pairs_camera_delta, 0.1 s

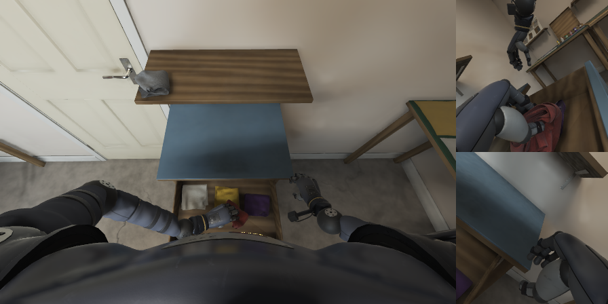R 275 150 735, -2 23 97, -9 -97 23, 36, tips 15 21 125, 21 73 125, 4 72 125, -13 73 122, -28 75 109. L 29 282 762, 55 20 81, -76 53 38, 8, tips 19 -31 126, 23 -55 127, 4 -54 126, -13 -49 122, -27 -49 109. Base. Head 0 62. Camera 1601, 0 -47 -88

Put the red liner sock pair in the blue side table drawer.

R: position x=+0 y=+0 z=+0 grip=+1 thumb thumb_x=+0 thumb_y=+0 thumb_z=+0 index index_x=-1 index_y=+0 index_z=+0 ring ring_x=-1 ring_y=+0 ring_z=+0 little little_x=+0 little_y=+0 little_z=+0 | L: position x=+4 y=-3 z=+9 rotation rx=+0.0 ry=+0.3 rz=+0.5 grip=-8 thumb thumb_x=-2 thumb_y=-21 thumb_z=-7 index index_x=-3 index_y=+13 index_z=-5 middle middle_x=+0 middle_y=+6 middle_z=-3 ring ring_x=+0 ring_y=+2 ring_z=-1 little little_x=+0 little_y=+0 little_z=+0 | base forward=+0 left=+0 turn_left=+0.0
